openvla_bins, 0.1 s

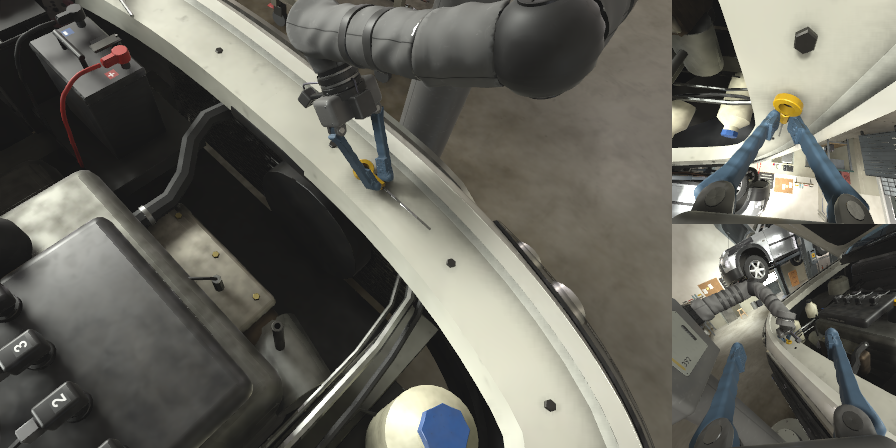R -134 -600 719, 31 89 -34, -95 33 -1, 124. L 71 -78 762, 38 81 44, 75 -55 37, 13. Camera 1481, 7 -49 -87

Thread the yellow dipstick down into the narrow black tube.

128 128 128 128 128 128 255 128 124 122 130 124 128 0
